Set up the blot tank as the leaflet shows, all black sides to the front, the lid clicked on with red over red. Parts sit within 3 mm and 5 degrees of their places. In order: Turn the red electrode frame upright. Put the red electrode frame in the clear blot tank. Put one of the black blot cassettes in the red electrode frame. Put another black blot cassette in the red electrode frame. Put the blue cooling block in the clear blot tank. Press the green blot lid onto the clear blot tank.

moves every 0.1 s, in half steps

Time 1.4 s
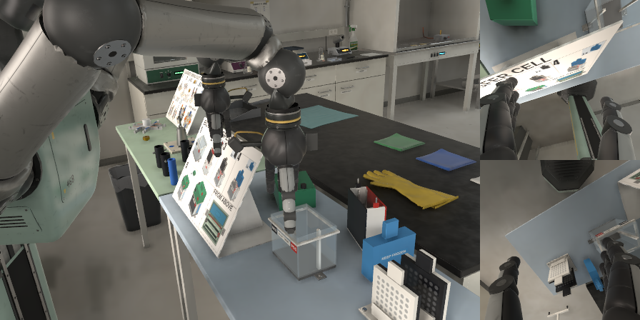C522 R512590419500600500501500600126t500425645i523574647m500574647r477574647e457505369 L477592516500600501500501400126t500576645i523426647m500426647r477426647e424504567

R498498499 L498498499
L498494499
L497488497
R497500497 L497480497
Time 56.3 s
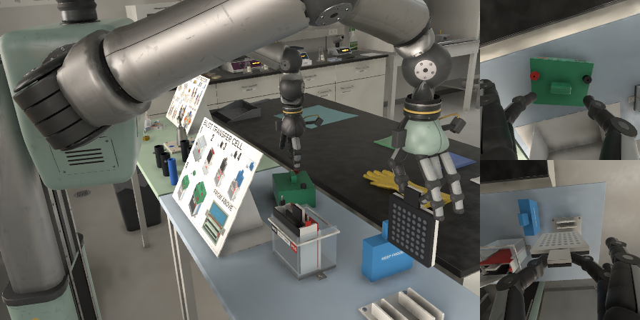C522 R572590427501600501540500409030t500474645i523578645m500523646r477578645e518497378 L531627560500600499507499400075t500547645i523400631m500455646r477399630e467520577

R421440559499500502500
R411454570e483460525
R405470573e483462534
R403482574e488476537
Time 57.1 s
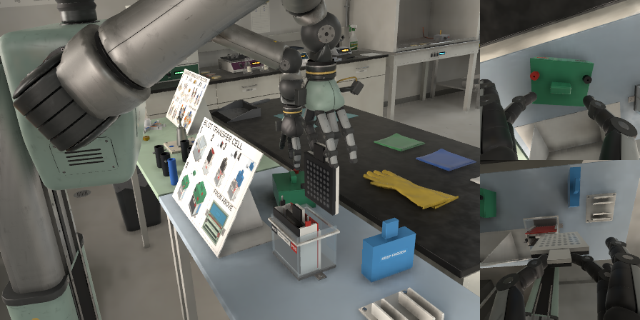C522 R533579459501600500540500408030t500474645i523578645m500523646r477578645e513487390 L531627560500600499507499400075t500547645i523400631m500455646r477399630e467520577

R434502552
R445502539
R461504525
R477502515
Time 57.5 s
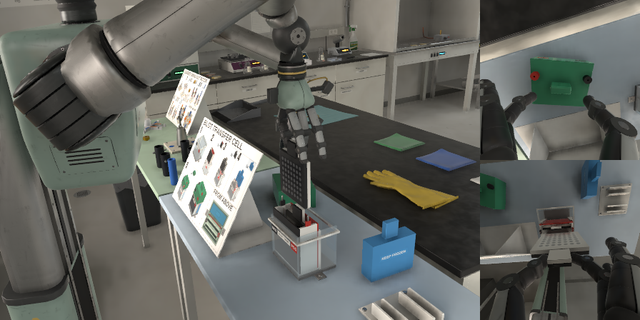C522 R522581469500600500540500408030t500474645i523578645m500523646r477578645e513487398 L531627560500600499507499400075t500547645i523400631m500455646r477399630e467520577

R487500507
R493500501
R496502498
hold
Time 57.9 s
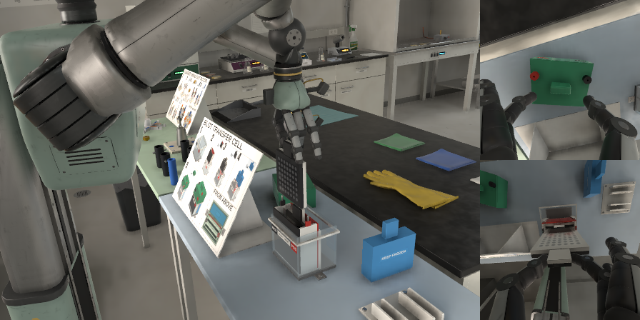C522 R520581471500600500540500409030t500474645i523578645m500523646r477578645e513488399 L531627560500600499506499400075t500547645i523400631m500455646r477399630e467520577

hold
R496498498
hold
R497498496
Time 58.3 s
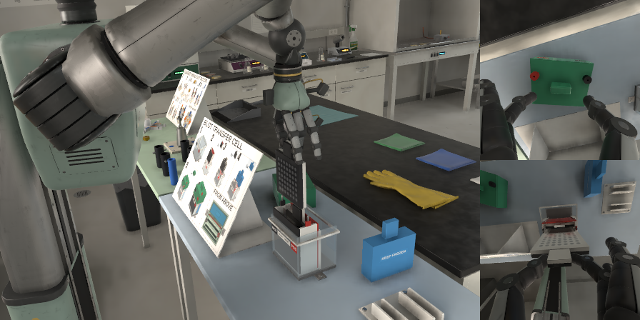C522 R520582471500600500540500409030t500474645i523578645m500523646r477578645e513488399 L531627560500600499507499400075t500547645i523400631m500455646r477399630e467520577

R497500496
R499508497
R498516499
R498520499
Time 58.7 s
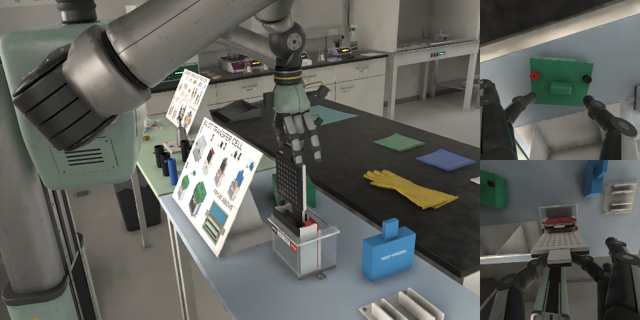C522 R520584471500600500540500409030t500474645i523578645m500523646r477578645e513489400 L531627560500600499507499400075t500547645i523400631m500455646r477399630e467520577

R498520499
R496522498
R496524498
R499524497
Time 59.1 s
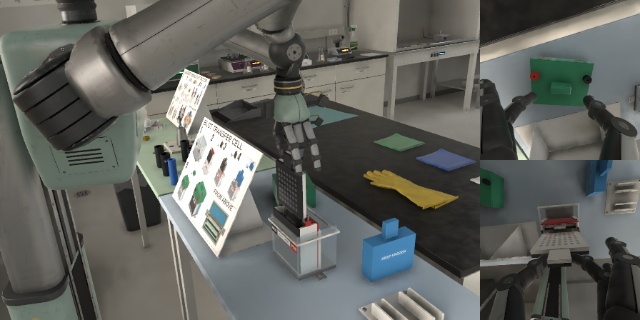C522 R520589471500600500540500409030t500474645i523578645m500523646r477578645e515492401 L531627560500600499507499400075t500547645i523400631m500455646r477399630e467520577

R499524497
R497524496
R497522496
R497528496
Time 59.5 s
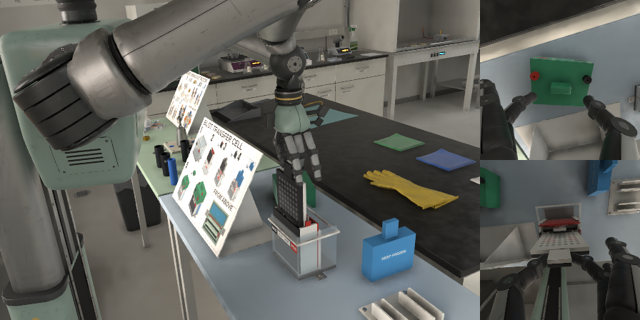C522 R520595471500600500540500409030t500474645i523578645m500523646r477578645e516495401 L531627560500600499507499400075t500547645i523400631m500455646r477399630e467520577

R496540496
R495552497
R495562497
R497568496
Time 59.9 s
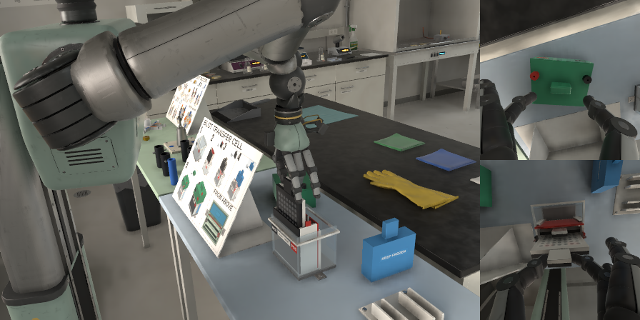C522 R520606471500600500540500409030t500474645i523578645m500523646r477578645e519502403 L531627560500600499507499400075t500547645i523400631m500455646r477399630e467520577

R497568496e509540518
R497562496
R497554496
R497538496
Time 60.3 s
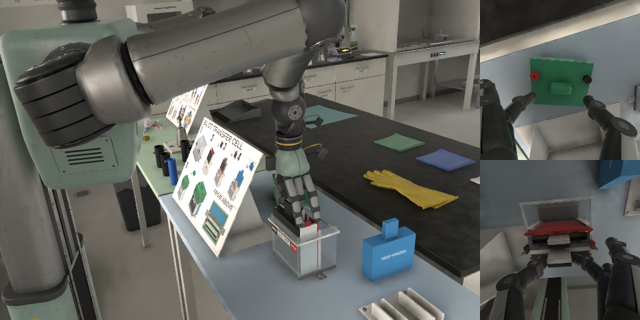C522 R520620471500600500540500409030t500474645i523578645m500523646r477578645e520511406 L531627560500600499507499400075t500547645i523400631m500455646r477399630e467520577

R498526499
R499512497
hold
hold
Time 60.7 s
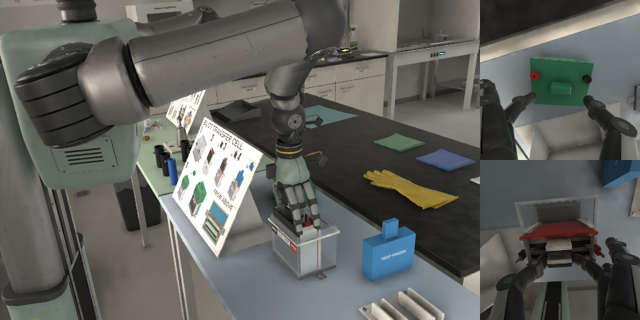C522 R520624471500600500540500409030t500475644i523578645m500523646r477578645e521513407 L531627560500600499507499400075t500547645i523400631m500455646r477399630e467520577

hold
Rt500509497m500486496
R497498496t500503499m500495499
R497496496t500499500m500501500
hold
R499496497t500499500
R499494497t500499500m500501500
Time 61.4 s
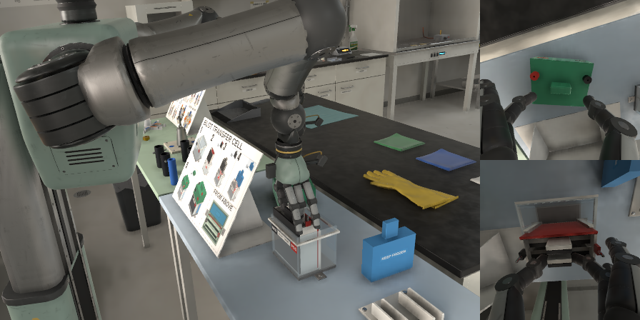C522 R520624471500600500540500409034t500473645i523578645m500525646r477578645e521513407 L531627560500600499507499400075t500547645i523400631m500455646r477399630e467520577

R497486496t500497500m500503500
R497476496t500493500i500508496m500507500r500508496
R504460497500508500500t500490500i500514492m500510500r500514492
R511446496500518500500t500488500i500514492m500512500r500519488
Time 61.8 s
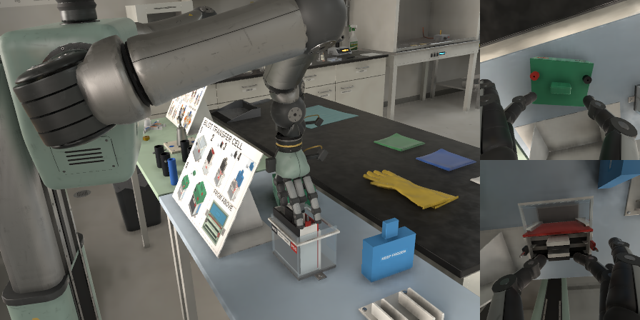C522 R520619471500600500538500408046t500467645i523584642m500531646r477585642e520510406 L531627560500600499507499400075t500547645i523400631m500455646r477399630e467520577

R527438491500532500500t500489500i500513491m500511500r500513491
R543438486500546500500i500512491r500511492
R565444481500562500500i500509493r500507495
R585454478499576502500i500506495
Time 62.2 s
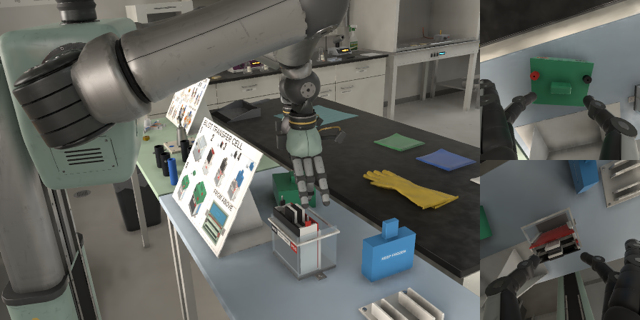C522 R527607469500600500512500401065t500458645i523598633m500541646r477600632e520505400 L531627560500600499507499400075t500547645i523400631m500455646r477399630e467520577

R600474474499586502500
R614488472500592500500r500502498
R613506471498590499500e503522521
R610516472498586499500e499520533
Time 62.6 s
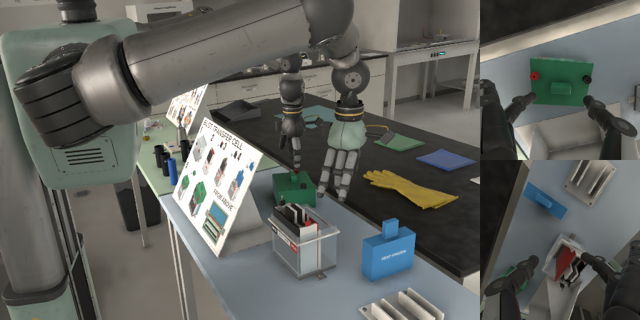C522 R554603462499600500441499419067t500457645i523602629m500541646r477601631e521508400 L531627560500600499507499400075t500547645i523400631m500455646r477399630e467520577

R595526476501574498500e502534537
R578534478501560498500
R558538482499544497500
R542536487499532497500
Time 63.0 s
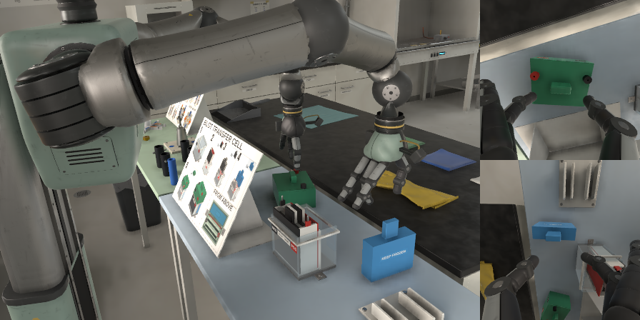C522 R572610458499600500411499454067t500457645i523602629m500541646r477601631e521516407 L531627560500600499507499400075t500547645i523400631m500455646r477399630e467520577

R522530491501518498500
R507520495501508498500
R497510496
R495502497
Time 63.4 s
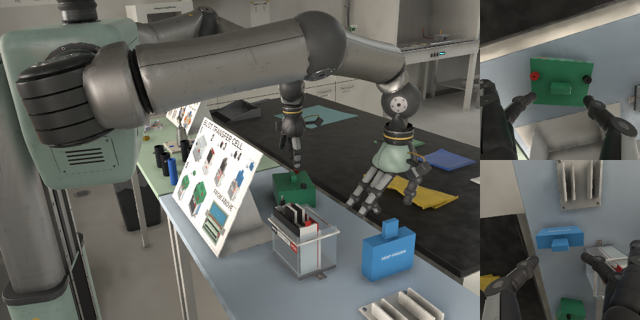C522 R575615457500600500407500463067t500457645i523602629m500541646r477601631e521521409 L531627560500600499507499400075t500547645i523400631m500455646r477399630e467520577

R497498496500500500500
hold
hold
R495512497t500502500m500498500r500502498
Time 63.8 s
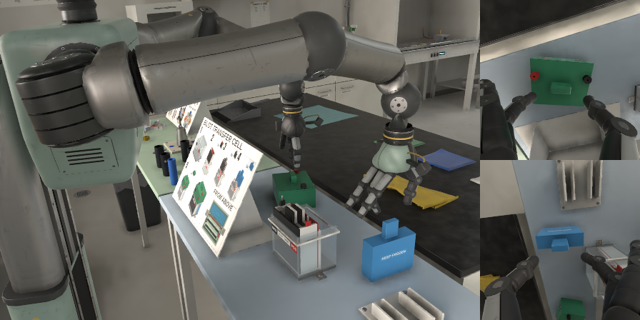C522 R575615457500600500407500463067t500457645i523602629m500541646r477601631e521521410 L531627560500600499507499400075t500547645i523400631m500455646r477399630e467520577

R493526496t500505500m500495500
R494538495t500509500m500491500
R496544494t500511500m500489500
R496540496t500512500m500488500
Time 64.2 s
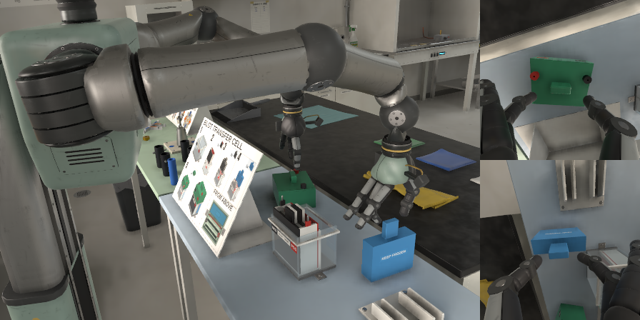C522 R575623457500600500407499463052t500464645i523602629m500534646r477600631e522526410 L531627560500600499507499400075t500547645i523400631m500455646r477399630e467520577

R496530498t500512500m500489500
R496516498t500512500m500489500
Rt500501500m500499500
Rt500503499i500498502m500494499r500501499
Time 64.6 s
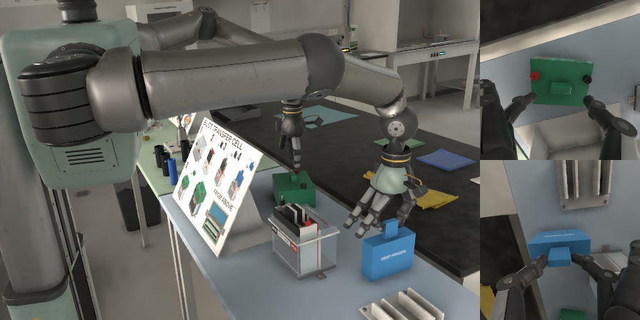C522 R575627457500600500407500463033t500473645i523602629m500524647r477600631e522529411 L531627560500600499507499400075t500547645i523400631m500455646r477399630e467520577

Rt500508497i500494505m500487495r500498502
Rt500512496i500494505m500482494r500495504
Ri500494505m500484494r500493505
Rt500513496i500494505m500482494r500493505
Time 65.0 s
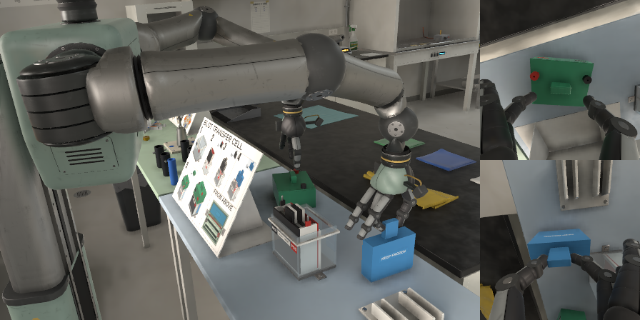C522 R575628457500600500407500463031t500474644i523596635m500522646r477594637e522529411 L531627560500600499507499400075t500547645i523400631m500455646r477399630e467520577

Ri500493505r500493505
Ri500493505r500493504
Ri500494504r500494504
Ri500494504r500496503
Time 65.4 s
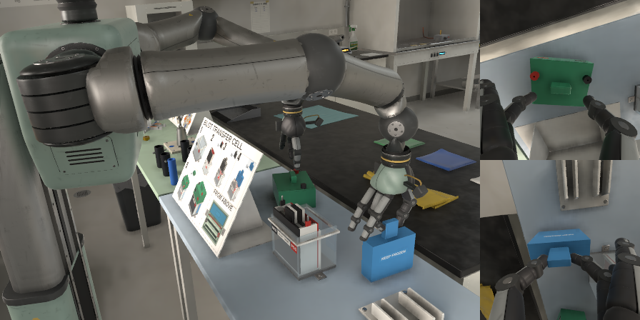C522 R575628457500600500407500463030t500474644i523588640m500522646r477586641e522529411 L531627560500600499507499400075t500547645i523400631m500455646r477399630e467520577

Rr500495502
Rr500499500
hold
Rr500497501
hold
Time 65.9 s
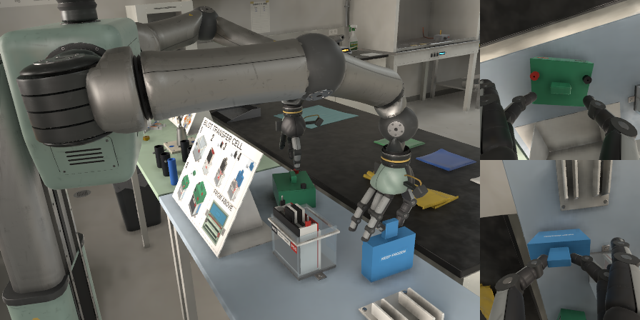C522 R575628457500600500407500463030t500474644i523585643m500522646r477584642e522529411 L531627560500600499507499400075t500547645i523400631m500455646r477399630e467520577

hold
R495490497i500501499r500496502
R495480497500504500500
R497458496501510498500
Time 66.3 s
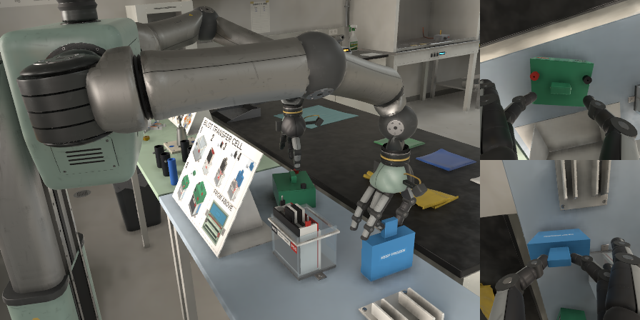C522 R574626457500600500407500464030t500474644i523585642m500522646r477578645e522528410 L531627560500600499507499400075t500547645i523400631m500455646r477399630e467520577

R496436496501520498500i500498501
R493408496500534500500
R487394500499548502500e492442503
R477384506500562500500i500497501e487420500
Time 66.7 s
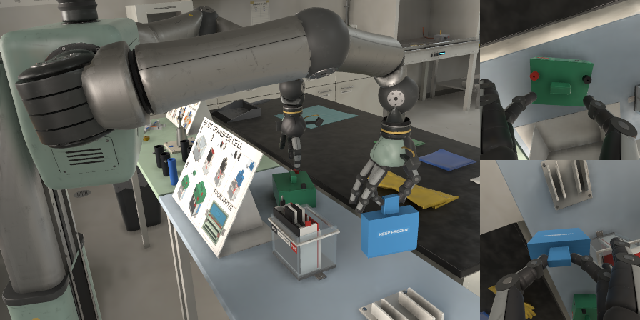C522 R574609457500600500401500488030t500474644i523583643m500522646r477578645e522517407 L531627560500600499507499400075t500547645i523400631m500455646r477399630e467520577

R465382512500574500500e479410501
R448392519499582502500e473412504
R433412527501584503500i500497501e473426504
R417436537499582502500e474442503
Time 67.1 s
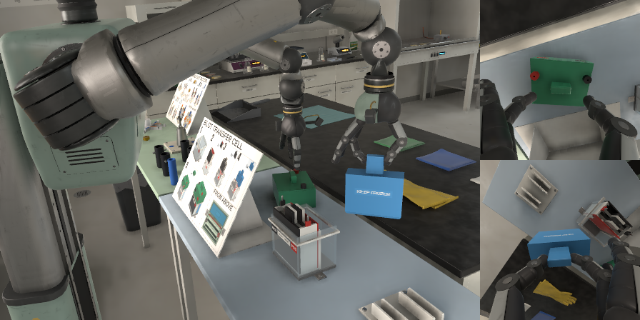C522 R564587463500600500411500545030t500474644i523580644m500522646r477578645e517498405 L531627560500600499507499400075t500547645i523400631m500455646r477399630e467520577

R403456541499580502500e476452508
R400476544499570502500e484472510
R406490540500558500500e488484514
R424500531502542501500e492492516
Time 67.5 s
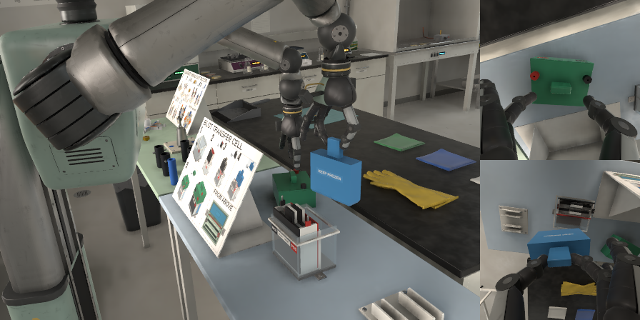C522 R543581472501600500446501584030t500474644i523579645m500522646r477578645e513490406 L531627560500600499507499400075t500547645i523400631m500455646r477399630e467520577

R441502524501528503500
R463502515502516501500
R479502507500508500500
R488500501
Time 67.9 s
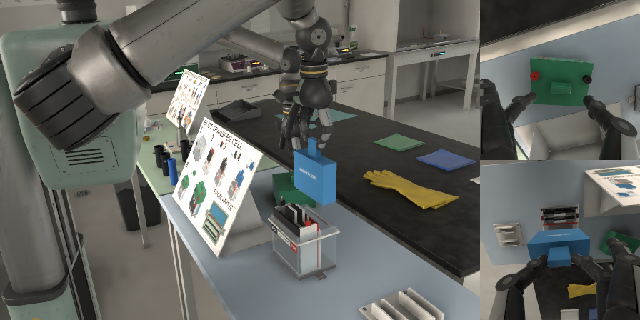C522 R535582477500600500459500591030t500474644i523579645m500522646r477578645e512490407 L531627560500600499507499400075t500547645i523400631m500455646r477399630e467520577

R492498498
R495498497
hold
R499498497500502500500
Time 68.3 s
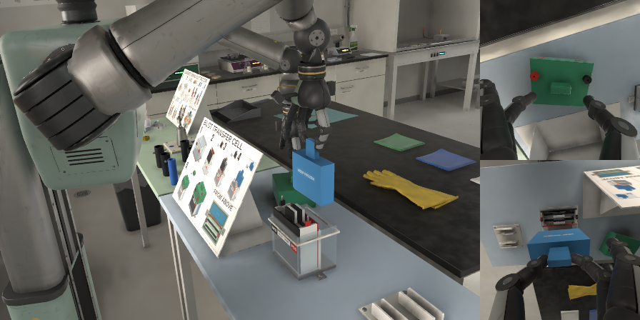C522 R534583477500600500459500591030t500474644i523579645m500522646r477578645e513491408 L531627560500600499507499400075t500547645i523400631m500455646r477399630e467520577

hold
hold
hold
R496508498 L495510497t500496500i500498498m500504500r500499499
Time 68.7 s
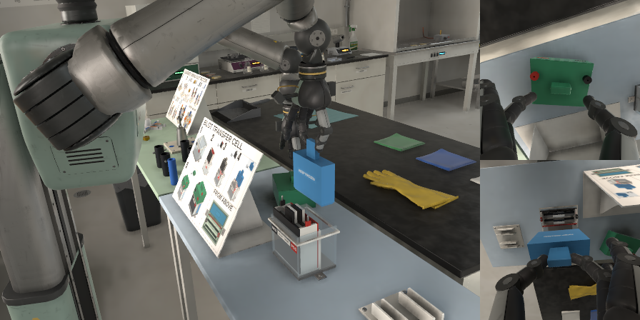C522 R534583477500600500460500591030t500474644i523579645m500522646r477578645e513491408 L531627560500600499507499400075t500547645i523400631m500455646r477399630e467520577

R496518498502500501500 L491524496503500499500t500493500m500507500
R498526499 L489536495t500490500m500510500
R502528501 L493542496t500488500i500497497m500511500
R500532500503502499500 L495540497t500488500m500512500
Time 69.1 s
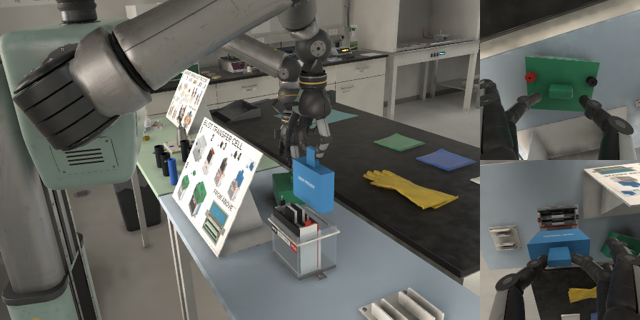C522 R534588477499600500460499591030t500474644i523579645m500522646r477578645e514495409 L530633560500600500506500400060t500540645i523401632m500462646r477399631e468523577

R498530499 L497530496t500488500m500512500
R496528498 L497514496t500488500m500511500
R497524496 Lt500498499i500497497m500503499
R497520496 Lt500495498i500499499m500510497r500501501
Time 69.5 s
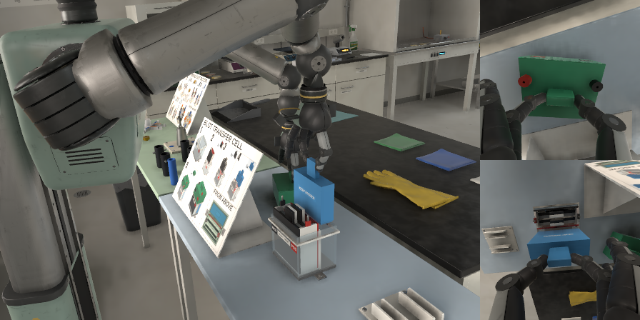C522 R534596478500600501460499592030t500474644i523579645m500522646r477578645e516499408 L530639560500600500506500400041t500530645i523401632m500472647r477399631e469525576

R499522497 Lt500491497i500503502m500518494r500504504
R498530499e504518511 Lt500489497i500505504r500507506
R495542497e505524512 Lt500487497i500505504m500519495r500507506
R496550496e508532511 Li500503502r500506505
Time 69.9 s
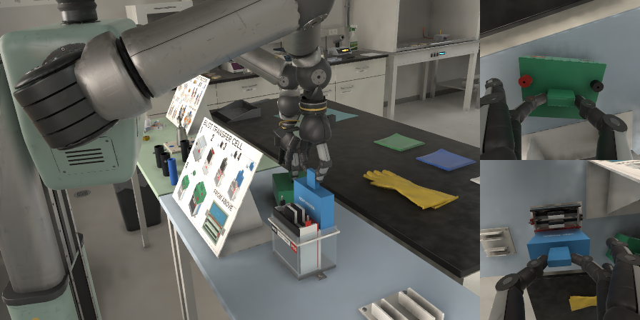C522 R534602478500600501460499592030t500474644i523579645m500522646r477578645e517503410 L530639560500600500506500400039t500530644i523407637m500474646r477404635e469525576

R496560494e510542512 Li500502502r500505504
R497562496e507540513 Lt500487497i500502501
R497560496
R496550498
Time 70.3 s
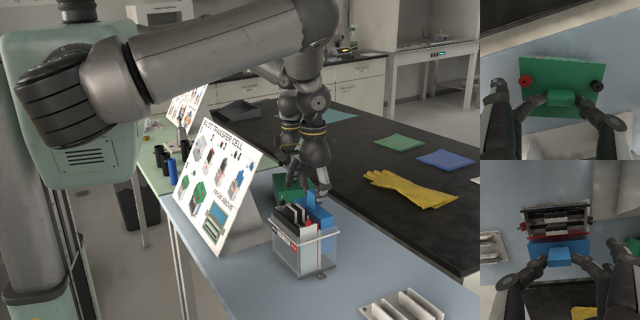C522 R534616478500600501460499592030t500474644i523579645m500522646r477578645e519512412 L530639560500600500506500400039t500530645i523412640m500474646r477411640e469525576

R496540498
R498526499
R497518496
R500506496
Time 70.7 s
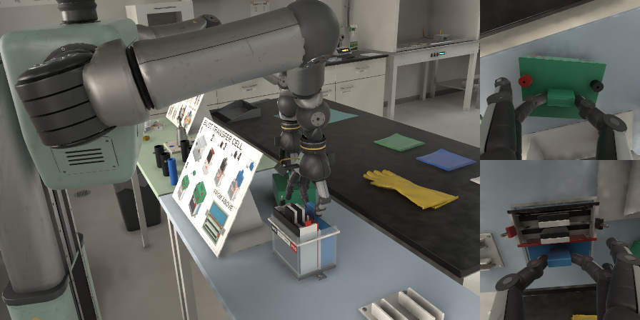C522 R534626478500600501460499592030t500474644i523578645m500522646r477578645e520517413 L530639560500600500506500400039t500530645i523415643m500474646r477412641e469525576

R499500497
hold
hold
Rt500509498m500486496 L498488499500498500500
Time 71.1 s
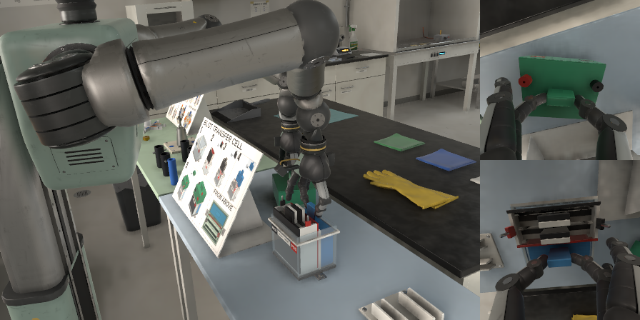C522 R534626478500600501460499592030t500474644i523579645m500522646r477578645e520517413 L530639560500600500507500400039t500530645i523415643m500473646r477412641e469525576

Rt500503500m500495499 L501476498500494500500
R497498496t500499500m500501500 L504456500500484500500
R497496496 L508434502500472500500
Rt500499500 L513412502500456500500
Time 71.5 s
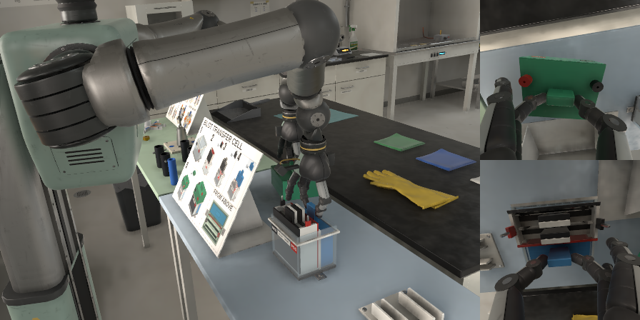C522 R534625478500600501460499592034t500472645i523579645m500524646r477578645e520517413 L531628561500600500523500403039t500529645i523415643m500473646r477412641e467522577

R499494497m500501500 L515394501500442500500
R499486497t500497500m500503500 L518386496500426500500e502458492
R497478496t500492500i500508496m500508500r500508496 L520382483499412502500e510454485
R499462493t500490500i500516491m500511500r500514492 L518396464499404502500e519450476
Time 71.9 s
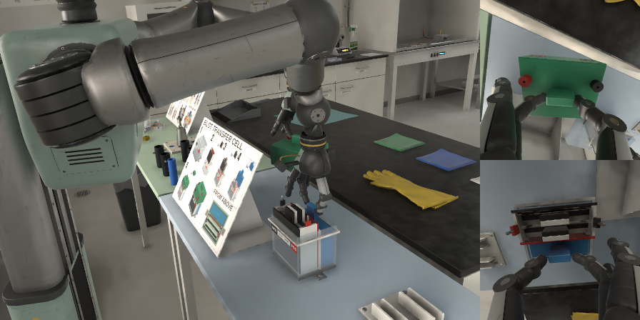C522 R534622477500600501460499592043t500468645i523582643m500529646r477581644e520515412 L536604559501600500574500433039t500529645i523415643m500473646r477412641e466514576

R504448488t500488500i500516490m500512500r500514492 L516410445499398502500e522442469
R512440477t500490500i500515490m500510500r500513491 L508434426499398502500e527458469
R521438462t500494500r500511492 L504452411499394502500e530480472
R533444447i500506495r500509493 L500474402499396502500e537496471
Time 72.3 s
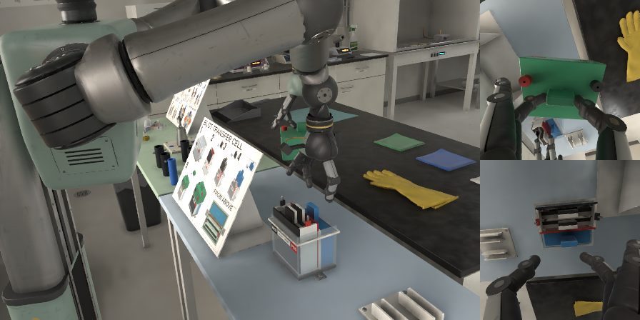C522 R538609472500600501460499592064t500458645i523600631m500540646r477597633e520507406 L538591542501600500600499505039t500529645i523415643m500473646r477412641e470505571

R543454436i500503497r500506495 L497486394499396502500e540502469
R548472426r500504497 L496494395499402502500e541492462
R555484418i500503498 L495496397499406502500e541488458
R557492412 L494496396500406500500e544496457
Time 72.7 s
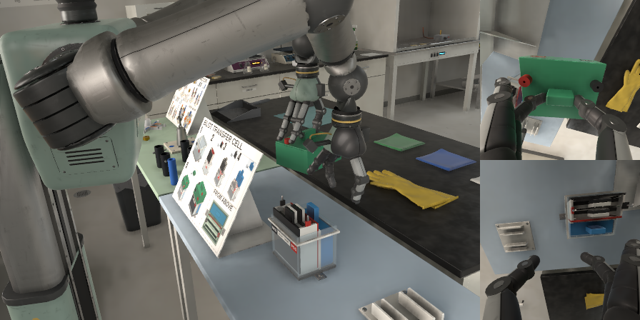C522 R549604455500600502460498592065t500458645i523600631m500541646r477603629e520502393 L537591520500600501571499570039t500529645i523415643m500473646r477412641e478503563

R556498414498500499500i500503497 L494498396500408500500e542498456
R558502415 L493498394497410501500e544488444
R560508411 L489498387497408501500e544482435
R560512411 L486498386499412502500e541476427
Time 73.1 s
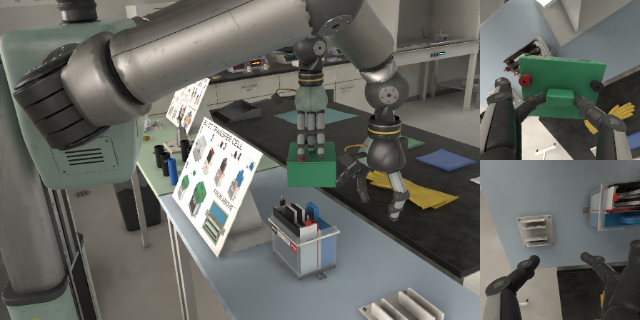C522 R563605436500600501460499592065t500458645i523602629m500541646r477603629e520502383 L536591497501600501511499599039t500529645i523415643m500473646r477412641e487501552

R551522420e506528470 L479500394499422502500e532470427
R543530432e508538475 L472502408500434500500e523470436
R532532449e510536485 L468502430498450499500e518486455
R521528466e508534493 L470502452497464501500e515502474
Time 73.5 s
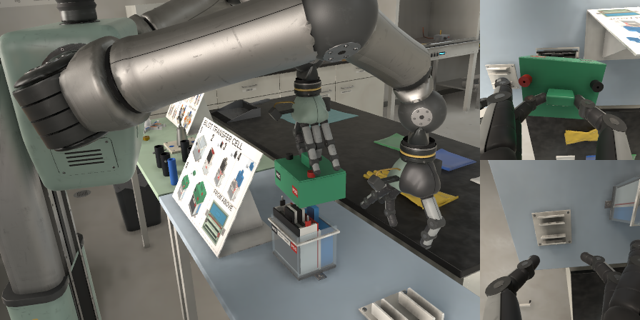C522 R572612422499600501460499592065t500458645i523602629m500541646r477603629e521508376 L530592478501600501466499594039t500529645i523415643m500473646r477412641e493495538

R511522483e506530496 L472504475497478501500i500496497m500520494r500499500e508508488
R503518495e505524503 L479502489500490500500
Re504516504 L484498496
L492498498r500502501
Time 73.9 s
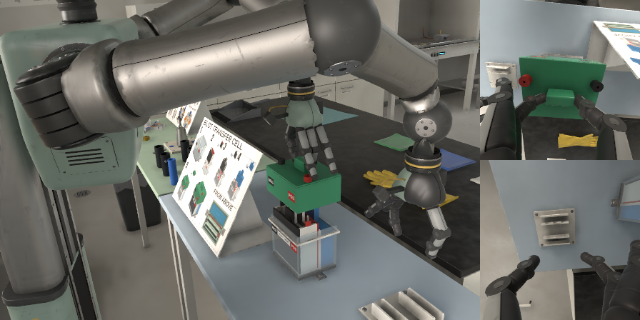C522 R573615421500600501460499592065t500458645i523602629m500541646r477603629e522512375 L527593476500600501459499591039t500529645i523416643m500473646r477412640e494495537

L496502500498500499500
Lr500504502
hold
Lr500503502
Lr500503502
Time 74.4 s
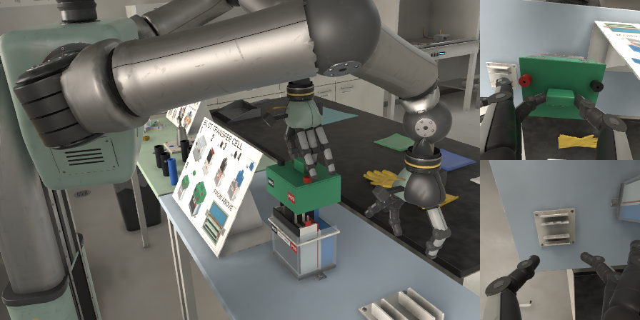C522 R573615421500600501460499592065t500458645i523602629m500541646r477603629e522513374 L527593476501600500459500591039t500529645i523416643m500473646r477416643e494496537

hold
Lr500501500
hold
R499498502 L497500501
L496500503r500502501
